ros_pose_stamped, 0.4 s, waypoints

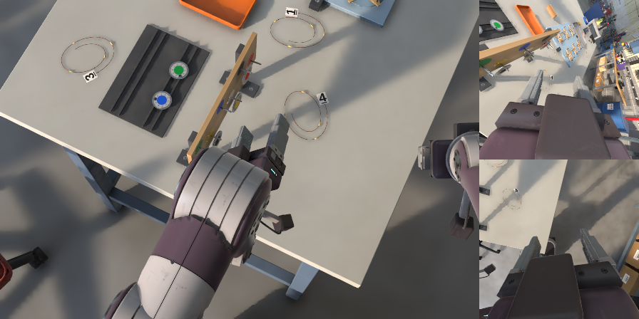R 442 -166 1166, 35 -6 -93, 18 -97 13, 81. L 466 116 1047, 91 -6 -41, 22 -76 61, 62. Base. Camera 70 77 2160, 29 6 -95, 20 -98 0
right_pose: {position: {x: 0.4418, y: -0.1661, z: 1.1660}, orientation: {x: 0.978, y: 0.102, z: 0.175, w: 0.051}}
right_gripper: {position: 0.0810}
left_pose: {position: {x: 0.4656, y: 0.1165, z: 1.0473}, orientation: {x: 0.792, y: 0.274, z: 0.503, w: 0.211}}
left_gripper: {position: 0.0618}
base: {forward: 0.0000, left: 0.0000, turn_left: 0.000}

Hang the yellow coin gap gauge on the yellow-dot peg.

right_pose: {position: {x: 0.5147, y: -0.1278, z: 1.1528}, orientation: {x: 0.922, y: 0.214, z: 0.320, w: 0.052}}
right_gripper: {position: 0.0760}
left_pose: {position: {x: 0.4679, y: 0.1121, z: 0.9996}, orientation: {x: 0.745, y: 0.304, z: 0.588, w: 0.082}}
left_gripper: {position: 0.0578}
